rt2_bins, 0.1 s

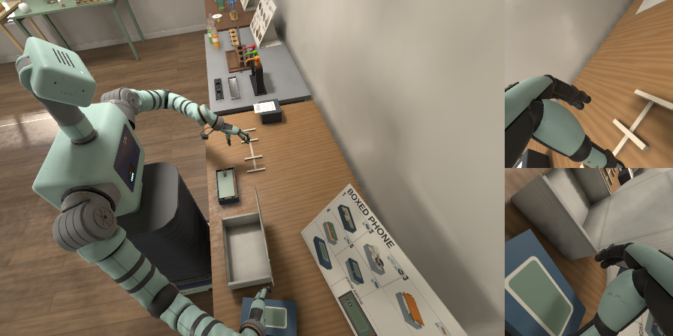R 431 -465 876, 30 -7 -95, 26 96 1, 81, tips 13 -22 97, 17 100 97, 3 101 99. L 442 215 907, 20 -5 -98, -94 25 -21, 78, tips 12 6 105, 18 -84 106, 4 -85 105. Base. Camera 452 -545 1692, 3 61 -79, 98 -16 -9

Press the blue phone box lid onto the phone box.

0 128 128 127 128 128 128 0 128 128 128 128 128 128 128 128 128 128 128 128 128 128 128 10 128 128 128 128 128 128 128 128 128 128 128 128
